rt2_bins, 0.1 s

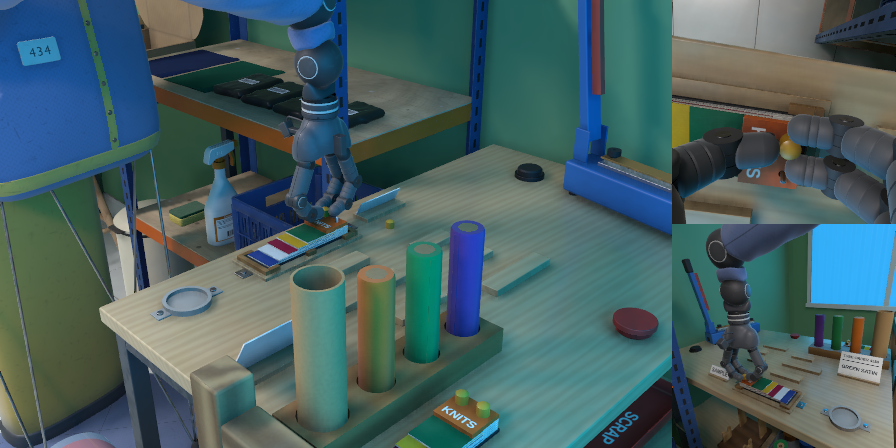R 607 166 36, 0 -1 -100, 1 100 -1, 4, tips 0 -15 158, 15 12 160, -15 12 160. Camera 1415 -709 603, -60 67 -44, 75 66 -2

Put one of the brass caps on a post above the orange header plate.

0 128 128 128 128 128 128 226 128 128 128 128 128 128 128 129 128
